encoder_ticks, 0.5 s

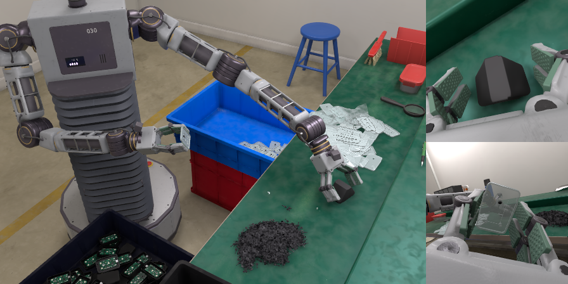R joints 24 1 -53 91 -80 12 -47, 527 290 172, 38 90 20, 84 -25 -49, 52. L joints 51 51 -35 36 -125 37 4, 746 782 26, 65 33 -68, 45 -89 0, 102. Torso joints 261. Camera 1664 188 1023, -78 14 -61, 20 98 -3
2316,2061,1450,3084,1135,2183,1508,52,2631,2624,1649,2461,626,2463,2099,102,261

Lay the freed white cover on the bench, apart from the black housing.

2316,2062,1449,3084,1135,2183,1508,43,2624,2630,1649,2475,622,2466,2110,102,261
